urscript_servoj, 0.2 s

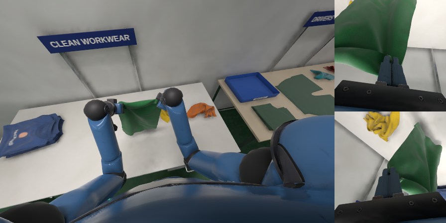R joints -20 16 132 -7 -111 -38, 528 -78 1234, 60 11 -79, -67 61 -43, 4. L joints -6 13 136 2 -111 -3, 530 155 1235, 61 -10 -78, 18 98 1, 6. Torso joints 836. Base. Head -12 55. Camera 101 -18 1751, 56 -12 -82, -21 -98 0
servoj([-0.3548, 0.2784, 2.3049, -0.1173, -1.9318, -0.6717]) # right
rq_move(244) # right
servoj([-0.1122, 0.2343, 2.3670, 0.0392, -1.9303, -0.0443]) # left
rq_move(238) # left
set_torso([0.836])
set_base([0.000, 0.000, 0.0000])
set_head([-0.2109, 0.9607])

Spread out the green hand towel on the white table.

servoj([-0.3572, 0.2785, 2.3051, -0.1201, -1.9318, -0.6740]) # right
rq_move(255) # right
servoj([-0.1106, 0.2331, 2.3686, 0.0397, -1.9293, -0.0429]) # left
rq_move(243) # left
set_base([0.002, 0.048, 0.0003])
